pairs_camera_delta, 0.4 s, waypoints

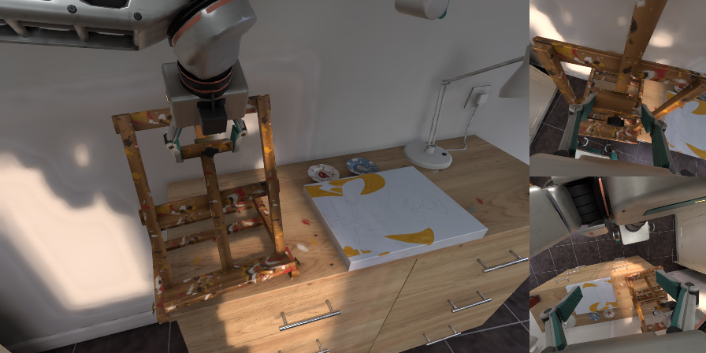R 154 -94 162, 0 80 60, -97 16 -21, 144. L -103 -51 508, -17 40 90, 94 -21 27, 89. Camera 603, 0 -80 -60

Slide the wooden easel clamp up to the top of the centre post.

R: position x=+0 y=+0 z=+0 | L: position x=-9 y=-81 z=-26 rotation rx=-0.6 ry=+0.2 rz=+0.0 grip=-10
